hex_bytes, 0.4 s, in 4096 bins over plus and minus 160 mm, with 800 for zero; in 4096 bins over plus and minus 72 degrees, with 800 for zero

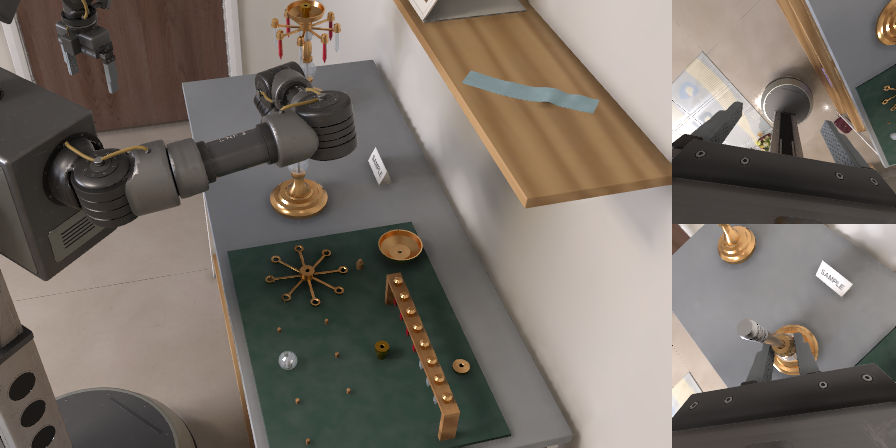R -73 1127 1514, 18 82 55, 95 1 -31, 28. L -502 948 1487, 0 100 0, 82 0 -57, 110. Base. Camera 1312, 1 68 74, 100 -1 0

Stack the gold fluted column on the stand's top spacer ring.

8008008007FC7FE7FF99A800800800800800800000800800800
